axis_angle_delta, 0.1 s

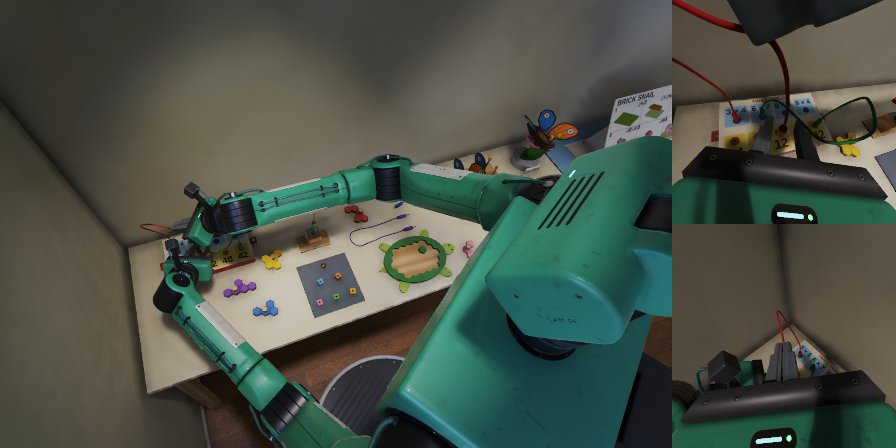R 753 59 253, 74 35 -57, 43 -90 0, 0. L 733 42 129, 49 -66 -57, -80 -60 1, 30. Base. Camera 181 268 1108, 27 -46 -85, -80 -60 6

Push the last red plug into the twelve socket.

right position: 0.0 0.0 0.0; gripper: 0.0
left position: 0.0 0.0 0.0; gripper: 0.0
